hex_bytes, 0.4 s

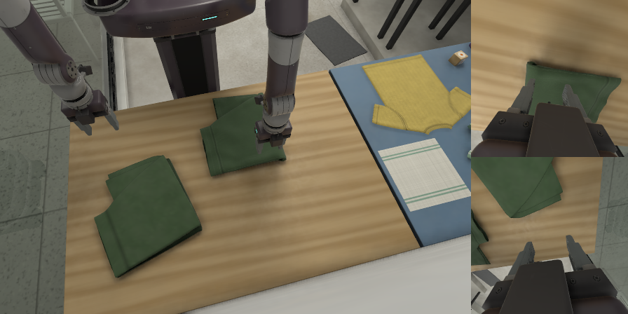R -386 657 427, 0 100 0, -97 -1 -24, 65. L 101 754 415, 0 100 -1, -97 0 -23, 57. Base. Camera 841, -1 89 45, 100 1 0

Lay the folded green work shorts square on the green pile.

80D81D80A8008008004DE80981B8008077FE800637798903781
